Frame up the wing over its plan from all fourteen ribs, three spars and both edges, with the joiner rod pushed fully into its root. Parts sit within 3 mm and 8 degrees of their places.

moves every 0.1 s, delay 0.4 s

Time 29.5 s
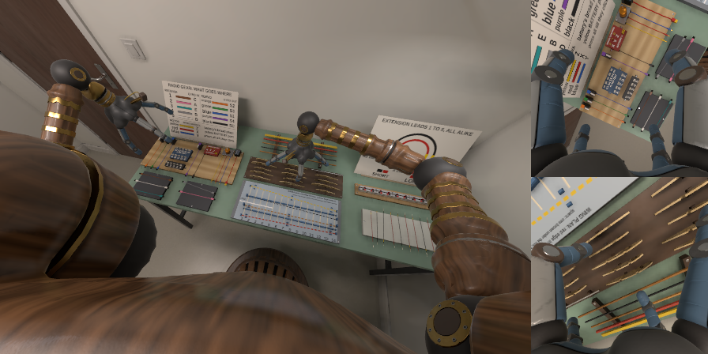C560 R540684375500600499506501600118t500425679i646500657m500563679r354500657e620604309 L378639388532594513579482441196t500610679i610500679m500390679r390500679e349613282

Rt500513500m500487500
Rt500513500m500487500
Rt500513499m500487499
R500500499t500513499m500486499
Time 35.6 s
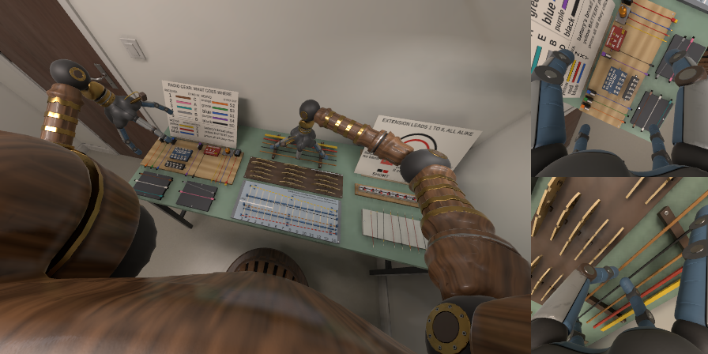C560 R544686392500600500524500597012t500484679i644500659m500515678r356500659e613603314 L378639388532594513579482441196t500610679i610500679m500390679r390500679e349613282

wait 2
R501506499
R500512498
R500513498
R501510499
R501507499
R501504498
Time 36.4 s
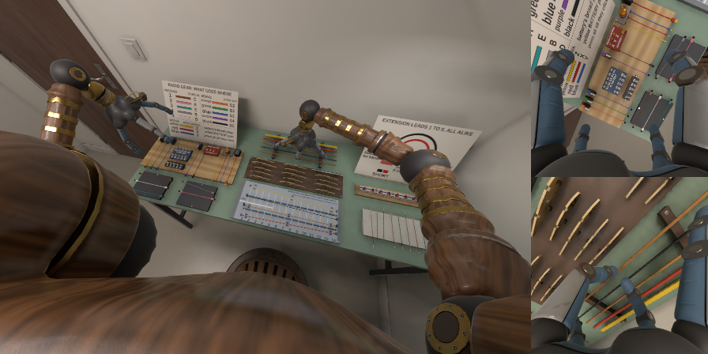C560 R544687392500600500524500597015t500483679i643500660m500517679r357500660e613603314 L378639388532594513578482441196t500610679i610500679m500390679r390500679e349613282

R501502498
hold
hold
hold
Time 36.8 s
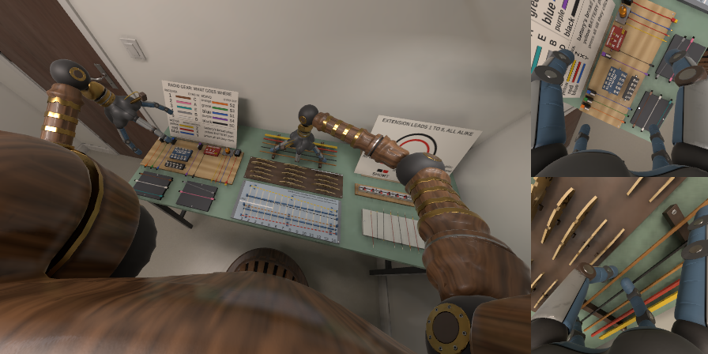C560 R543692391500600500524500597015t500483679i643500660m500517679r357500660e612606313 L378639388532594513579482441196t500610679i610500679m500390679r390500679e349613282

Rt500505500i503500497m500496500r497500497
hold
Rt500505500m500495500
Rt500505500m500495500
Rt500505500m500495500
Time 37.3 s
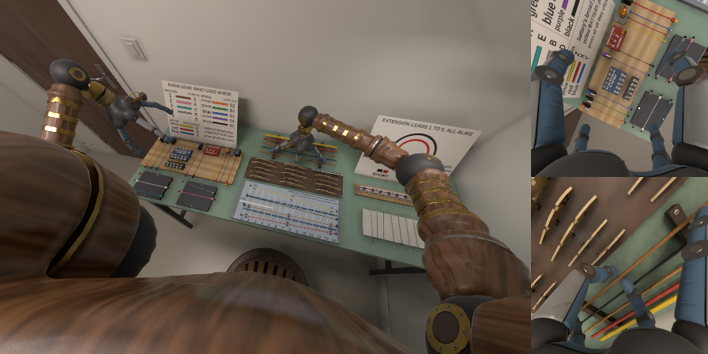C560 R544693391500600500524500597015t500483679i643500660m500517679r357500660e612606313 L378639388532594513578482441196t500610679i610500679m500390679r390500679e349613282

Rt500505500m500495500
Rt500502499i503500497m500496498r497500497
Rt500502498i501500499m500496497r499500499
hold
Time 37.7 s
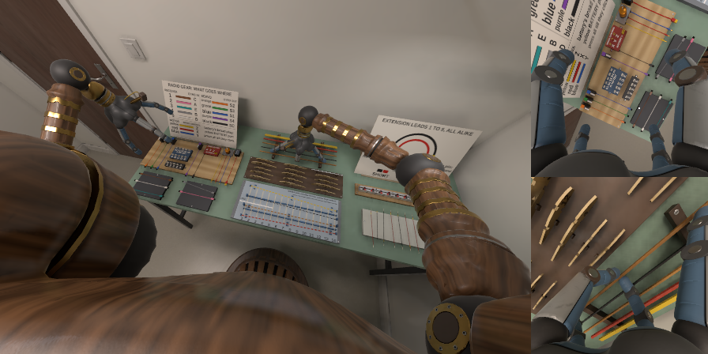C560 R544693391500600500524500597003t500489679i642500661m500512679r358500661e612606313 L378639388532594513579482441196t500610679i610500679m500390679r390500679e349613282

Ri500500499r500500499
R500496499i501500499m500497498r499500499
R500491499
R501483499
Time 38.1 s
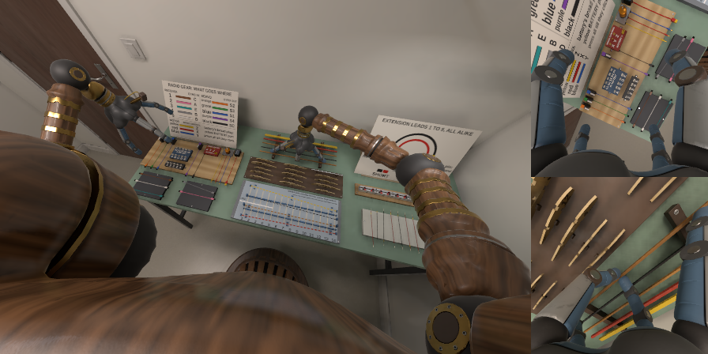C560 R544693391500600500524500597002t500490679i641500662m500511679r359500662e612606313 L378639388532594513578482441196t500610679i610500679m500390679r390500679e349613282

R501475499e503486505
R500474496
R499479491
R497488482
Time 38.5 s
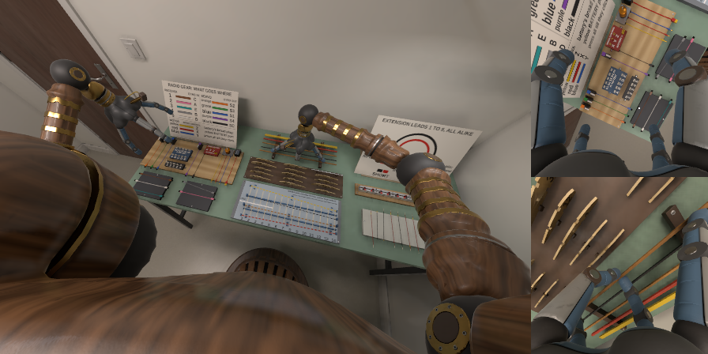C560 R543691391500600500524500597002t500490679i638500665m500511679r362500665e612606313 L378639388532594513578482441196t500610679i610500679m500390679r390500679e349613282

R495494472
R494499460e512506489
R492500451e514507487
R490500446499500499500e512510486
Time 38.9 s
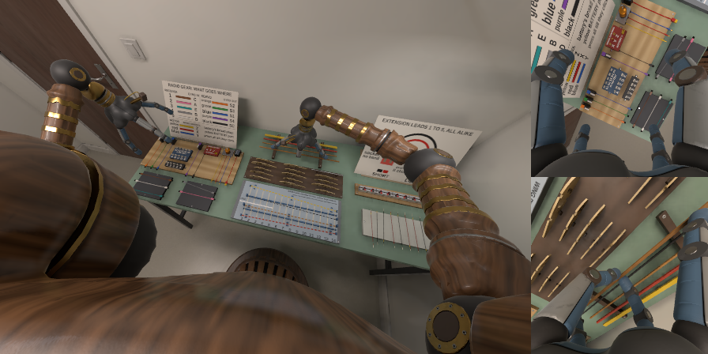C560 R543681389500600500524500597002t500490679i638500665m500511679r362500665e615601313 L378639388532594513578481441196t500610679i610500679m500390679r390500679e349613282

R490500445e510512485
R490500445e509512485
R490500444e508511486
R489500444e506511488
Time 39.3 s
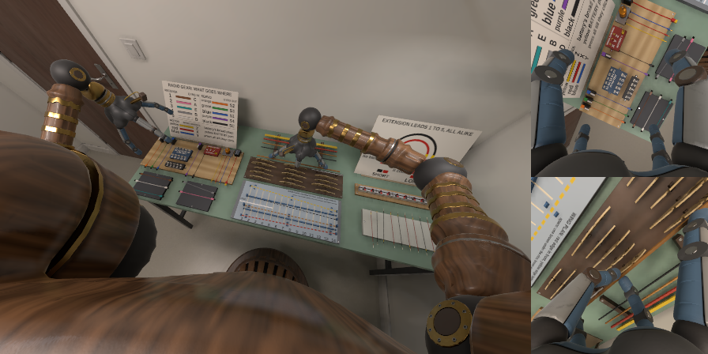C560 R540680371500600501525499597002t500490679i638500664m500511679r362500665e622604308 L378639388532594513578481441196t500610679i610500679m500390679r390500679e349613282

R490500445e504511489
R490501444e502513489
R490503444499499499500e500514490
R491507449e497514491
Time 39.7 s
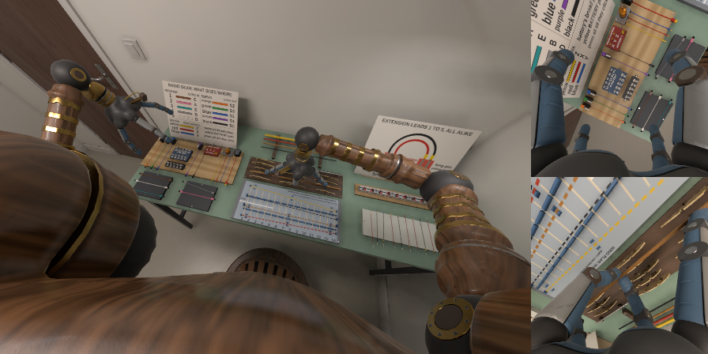C560 R535681347501600501525499597002t500490679i638500664m500511679r362500665e627609300 L378639388532594513578481441196t500610679i610500679m500390679r390500679e349613283

R492510457e497513492
R494511467498500500500e497511493
R497508478
R499504488
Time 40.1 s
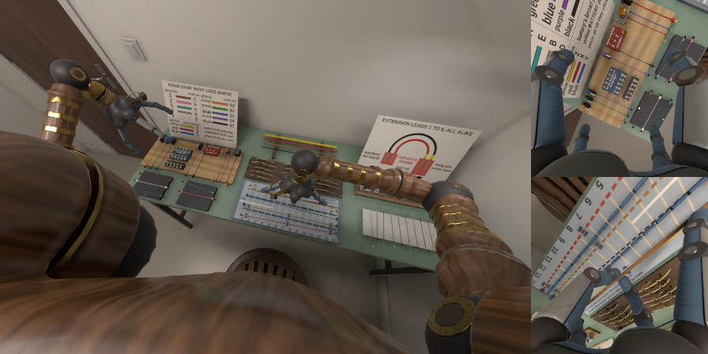C560 R530681324502600501524499597002t500490679i638500664m500511679r362500665e629614295 L378639388532594513578481441196t500610679i610500679m500390679r390500679e349613283

R500501495
R500500498
hold
hold
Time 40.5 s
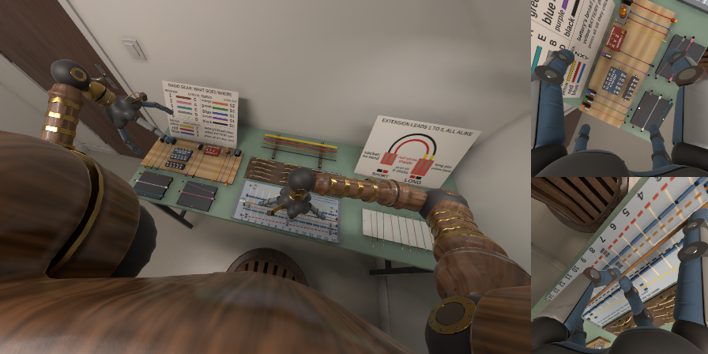C560 R527686312502600500524500597002t500490679i638500664m500511679r362500665e628619291 L378639388532594513578481441196t500610679i610500679m500390679r390500679e349613283

R500504499
R500508499
R500509499
R500507499
R499504499
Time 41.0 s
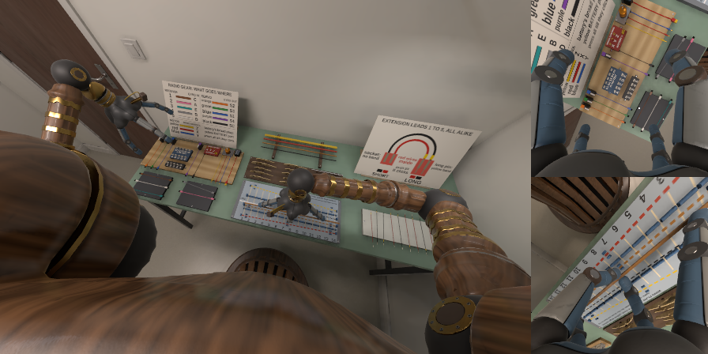C560 R527686311502600499524500597002t500490679i638500664m500511679r362500665e628620291 L378639388532594513578482441196t500610679i610500679m500390679r390500679e349613283

R498501499
R499501499499501501500
R501502500497501503500
R502503500496500503500
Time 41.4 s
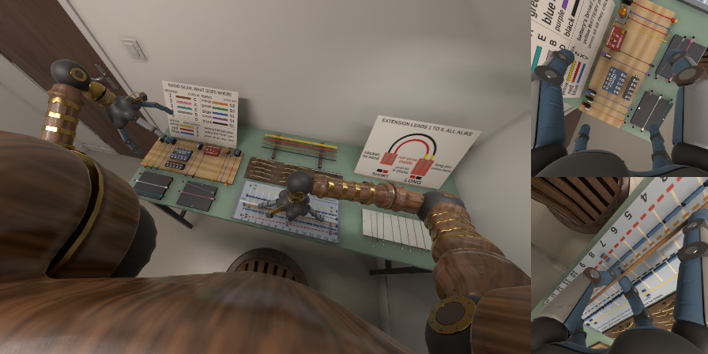C560 R527689311502600499524501597002t500490679i638500664m500511679r362500665e628621290 L378639388532594513579482441196t500610679i610500679m500390679r390500679e349613283

R502503500496500502500
hold
hold
hold
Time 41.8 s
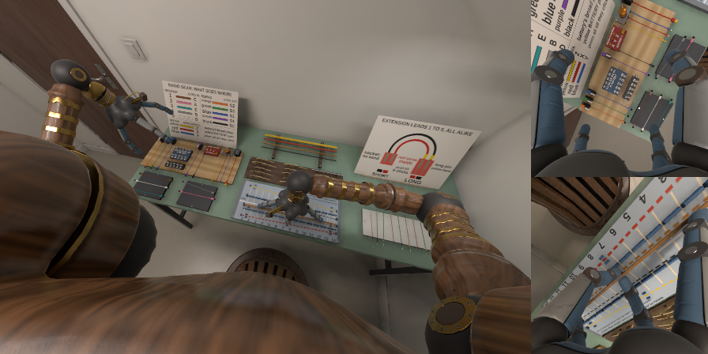C560 R526690311500600497525503597002t500490679i638500664m500511679r362500665e628622289 L378639388532594513578482441196t500610679i610500679m500390679r390500679e350613283

Rt500501499i501500499m500498499r499500499
Rt500499500i501500500m500499500r499500500
Rm500501500
Rt500498500i501500499m500502500r499500499
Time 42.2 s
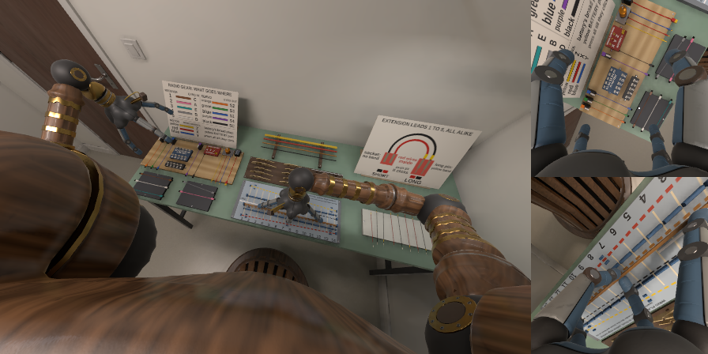C560 R527691311498600493525507597002t500490679i638500664m500511679r362500665e628623288 L378639388532594513578482441196t500610679i610500679m500390679r390500679e349613283

Rt500498500i500500501m500503500r500500501
Rt500497500i501500500m500503500r499500500
Rt500496500i499500501m500503500r501500501
Rt500496501i500500499r500500499
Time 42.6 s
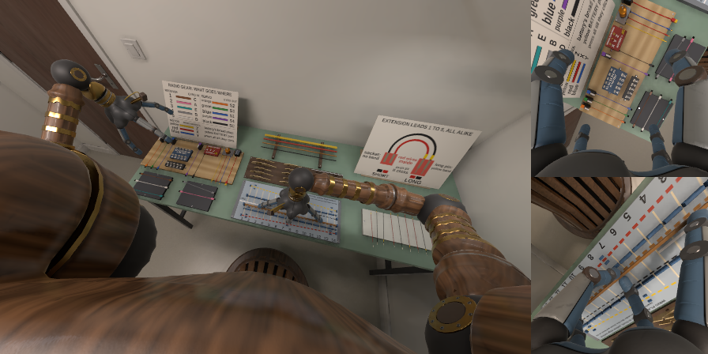C560 R527691311498600493525507597003t500489679i637500665m500512679r363500665e628623288 L378639388532594513579482441196t500610679i610500679m500390679r390500679e349613283

Rt500496501
Rt500496501
Ri503500498r497500498
Rt500496502
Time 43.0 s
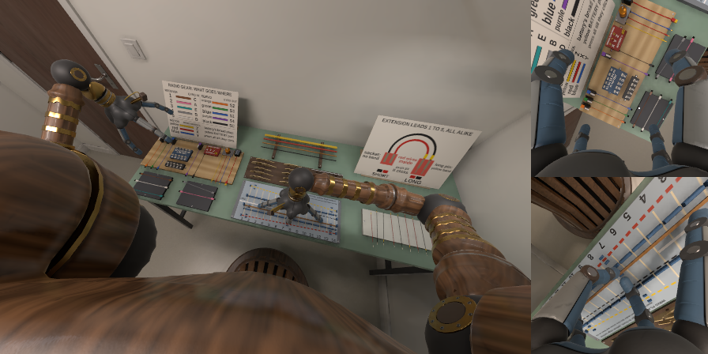C560 R527691311498600493525507597008t500487678i638500665m500515679r362500665e628622288 L378639388532594513578482441196t500610679i610500679m500390679r390500679e349613283

Rt500496502
R500499498
R500498498t500495503
R501497499
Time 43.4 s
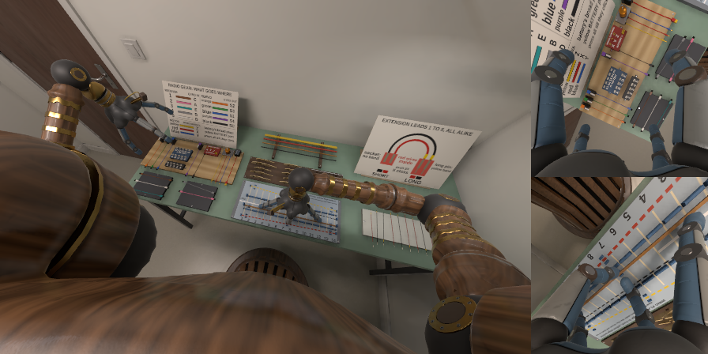C560 R527691311498600493525507597011t500486678i633500668m500516679r367500668e628622288 L378639388532594513578482441196t500610679i610500679m500390679r390500679e349613283

R501496499t500499500i503500498r497500498
Rt500503499i506500495r494500495
Ri507500494r493500494
Rt500503499
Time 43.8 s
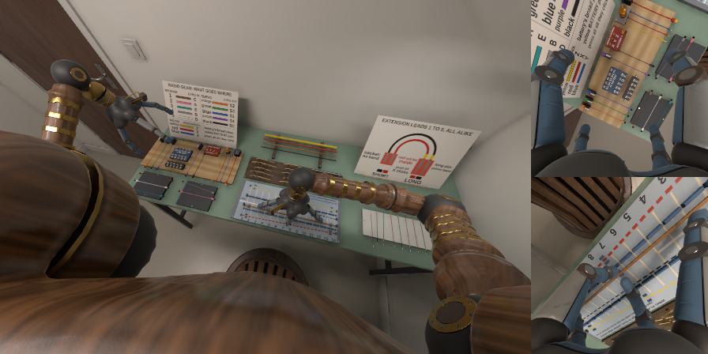C560 R526691311498600493524507597014t500482680i637500665m500516679r363500665e628622288 L378639388532594513578482441196t500610679i610500679m500390679r390500679e349613283

Rt500501499i503500497r497500497
R501499499t500503498i502500498m500497498r498500498
R501496499t500506497i500500499m500491495r500500499
R501492499t500502499i503500497m500496498r497500497
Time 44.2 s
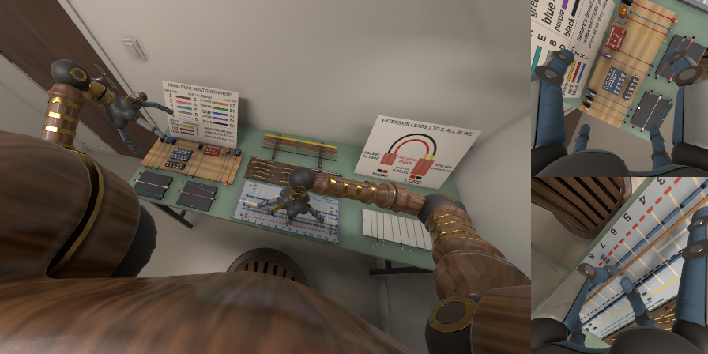C560 R527690311498600493525507597013t500483680i642500661m500516679r358500661e628622288 L378639388532594513578482441196t500610679i610500679m500390679r390500679e349613283

R500489499t500506497i501500499m500490495r499500499e500494506
R504489502t500510493i499500501m500484490r501500501
R511492507t500513492i494500504m500482488r505500504
R522495516501500500500t500508495i491500507m500489493r509500507
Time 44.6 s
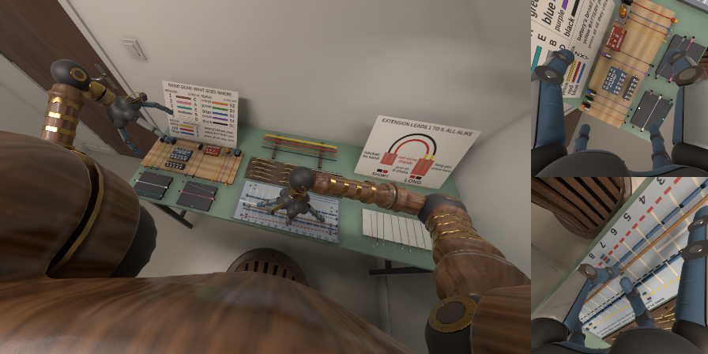C560 R527689311498600493525507597007t500487678i642500661m500513677r358500661e628622289 L378639388532594513578482441196t500610679i610500679m500390679r390500679e349613283

R534498526t500501500i491500506m500499499r510500507
R543499533502500500500t500495502i492500505m500506503r508500506
R547500536i497500502r501500501e524480488
R547500536502500499500i498500501e522479490
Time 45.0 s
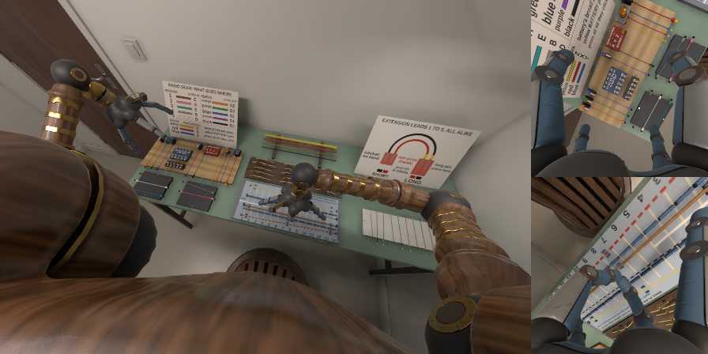C560 R529685313498600493525507597000t500491675i639500664m500506674r361500664e630619289 L378639388532594513578481441196t500610679i610500679m500390679r390500679e350613283

R547500537503500499500t500504498i500500499m500495497r494500496e518482490
R547501536t500512493i500500499m500484490r496500497e515485490
R546502535502500499500t500517489i497500502m500476483r498500498e512488492
R538502529503500499500t500513491i492500504m500481486r501500501e509490494
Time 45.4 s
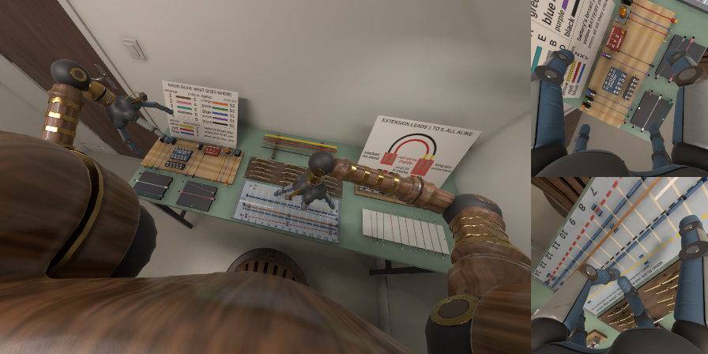C560 R546685327498600495524505597002t500488677i629500671m500509676r370500671e640612284 L378639388532594513578482441196t500610679i610500679m500390679r390500679e349613283

R526501519t500507495m500489492r506500504e505494497
R514500510t500501499i491500504m500498498r507500504e502497499
R506500503t500494503i491500504m500507504e500499501
Ri496500502m500507504r499500499
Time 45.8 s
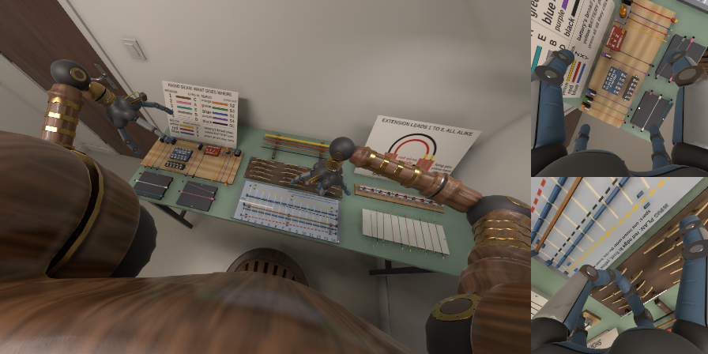C560 R566686343499600498524502597000t500491675i628500670m500506673r368500669e647605279 L378639388532594513578482441196t500610679i610500679m500390679r390500679e349613283

Ri505500498m500506503
Rt500507496i512500494m500491494r495500496
Rt500507496i512500494m500491494r495500497
Rt500501499i514500491m500498499r490500493
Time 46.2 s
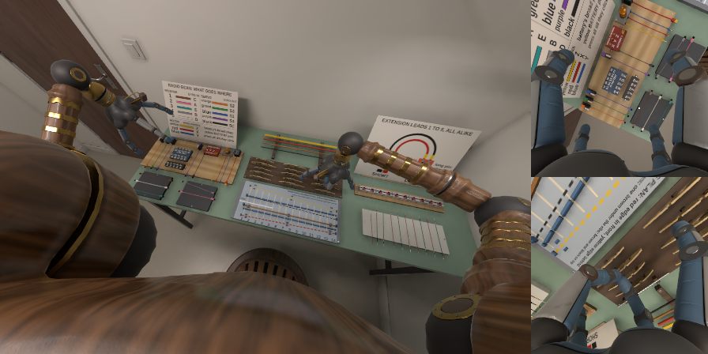C560 R573686349500600499524501597000t500490675i618500676m500507674r376500674e649603278 L378639388532594513578482441196t500610679i610500679m500390679r390500679e349613283

R500499499t500492503i516500489m500510504r485500489
Rt500491504i515500489m500513506
Rr490500492
Ri507500495
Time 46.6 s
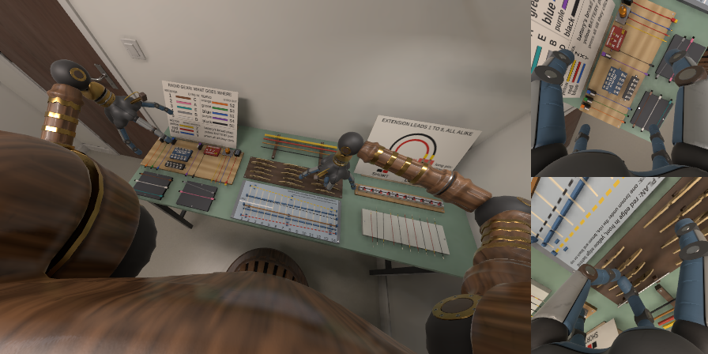C560 R574686349500600500524500597000t500490675i625500672m500507673r372500671e649603278 L378639388532594513579482441196t500610679i610500679m500390679r390500679e349613283

Ri504500497m500501501r497500497
Rt500504500m500495500
Rt500503499i499500501m500495498r501500501
Rt500502500i501500499m500497500r498500498
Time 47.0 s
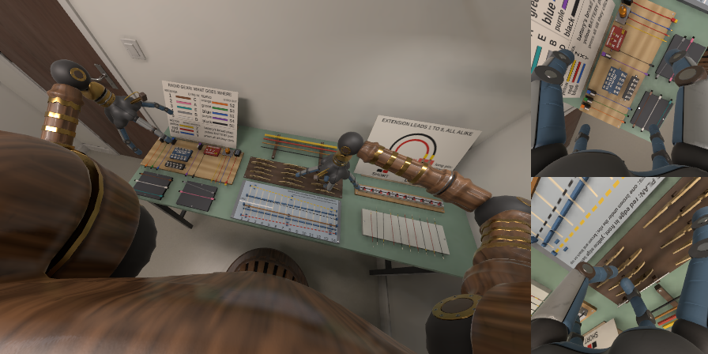C560 R573686349500600500524500597016t500482678i642500661m500517678r357500660e649603278 L378639388532594513578482441196t500610679i610500679m500390679r390500679e349613283

Rt500501500m500498499
Rt500502499i499500500m500496498r500500499
Rt500501500i502500498m500499500r497500497
Rt500502499i501500499m500496499r498500498
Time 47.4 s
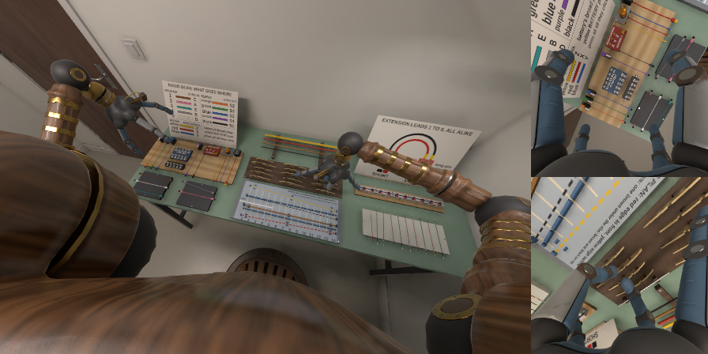C560 R573686349500600500524500597012t500484679i644500660m500516679r358500661e649603278 L378639388532594513578482441196t500610679i610500679m500390679r390500679e349613283

Ri501500499m500498499r499500499
Rt500499500i505500496m500501500r495500495
Rt500502499i503500498m500498499r497500497
Rt500500501i506500495m500502502r493500494
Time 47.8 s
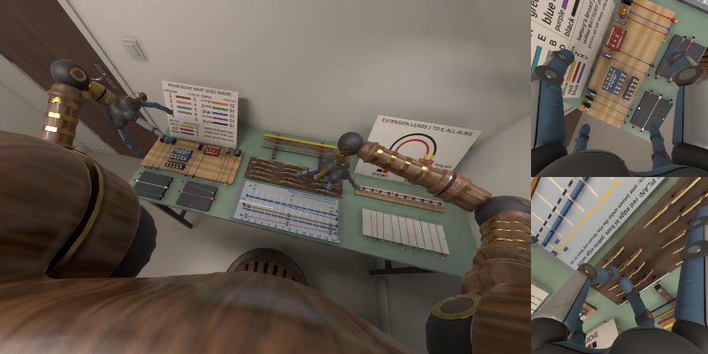C560 R573686349500600500524500597008t500485678i641500662m500513677r360500663e649603278 L378639388532594513578482441196t500610679i610500679m500390679r390500679e349613283

Rt500501500i503500497m500499500r494500495
Rt500501500i498500501m500498499r497500498
Rt500500501i501500499m500501501r497500497
hold
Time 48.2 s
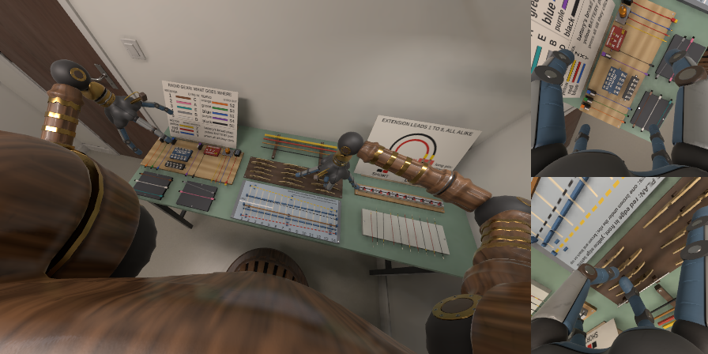C560 R573686349500600500524500597007t500486678i642500661m500512677r361500663e649603278 L378639388532594513578482441196t500610679i610500679m500390679r390500679e349613283

Rt500498501m500504502
Rt500498500
Rm500502500
hold
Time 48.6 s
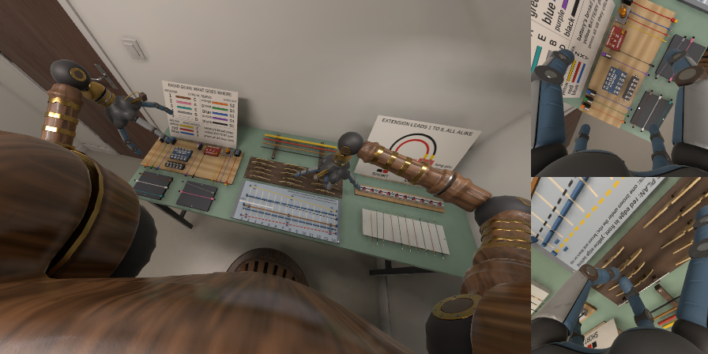C560 R573686349500600500524500597004t500487678i643500660m500511677r357500660e649603278 L378639388532594513578482441196t500610679i610500679m500390679r390500679e349613283

hold
hold
R501506499
R501511499
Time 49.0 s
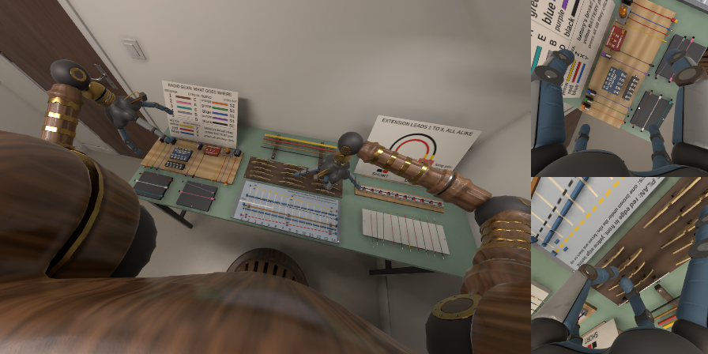C560 R573686349500600500524500597011t500485679i646500658m500515679r354500658e649603278 L378639388532594513578482441196t500610679i610500679m500390679r390500679e349613283

R500511499
R500509499
R500507498
R501505498
R501502499
